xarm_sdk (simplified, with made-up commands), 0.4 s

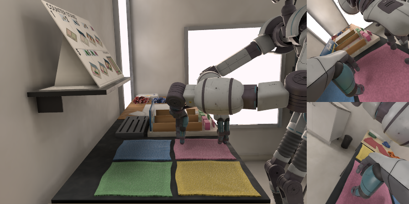R 489 313 54, 0 2 -100, 0 100 2, 50, tips 21 23 153, 30 93 154, 6 94 154. L 673 312 58, 0 -1 -100, 0 100 -1, 50, tips 21 -23 153, 30 -93 155, 5 -94 155. Base. Camera 724 1413 434, 7 -98 -18, -100 -6 -4
right.set_servo_cartesian([489.1, 313.1, 53.7, 178.8, 0.2, 179.9])
right.set_gripper_position(360)
right.move_thumb(21.4, 22.6, 153.5)
right.move_index(29.5, 93.3, 154.2)
right.move_middle(5.8, 93.6, 154.3)
left.set_servo_cartesian([673.1, 312.0, 57.6, -179.4, 0.2, 179.8])
left.set_gripper_position(360)
left.move_thumb(20.9, -22.6, 153.3)
left.move_index(29.9, -93.4, 155.0)
left.move_middle(5.3, -93.5, 154.6)
base.move(0.0, 0.0, 0.0)

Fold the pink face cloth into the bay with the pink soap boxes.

right.set_servo_cartesian([488.2, 313.0, 49.5, 178.8, 0.2, 179.8])
right.set_gripper_position(359)
right.move_thumb(21.5, 23.0, 153.4)
right.move_index(29.5, 92.9, 154.6)
right.move_middle(5.8, 93.3, 154.7)
left.set_servo_cartesian([673.1, 312.2, 52.5, -179.4, 0.2, 179.9])
left.set_gripper_position(361)
left.move_thumb(21.0, -22.3, 153.3)
left.move_index(29.8, -93.4, 154.9)
left.move_middle(5.4, -93.6, 154.6)
base.move(0.0, 0.2, 0.0)
